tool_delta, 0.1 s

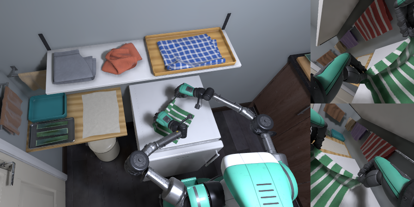R 187 1203 704, -40 90 17, -80 -43 41, 0, tips 15 37 125, 21 51 126, 4 48 126, -13 47 122, -28 49 110. L 75 1224 554, -30 90 32, 66 44 -61, 0, tips 15 -36 126, 22 -49 125, 5 -50 126, -13 -47 121, -27 -49 109. Base. Camera 1360, 4 88 47, 100 -4 0

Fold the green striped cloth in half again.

R503482499505500500500t501513495i499493497m500496498r500499500l500501500 L501517499494501500500t501484495i499508497m500503499r500500500l500499500 B500500500
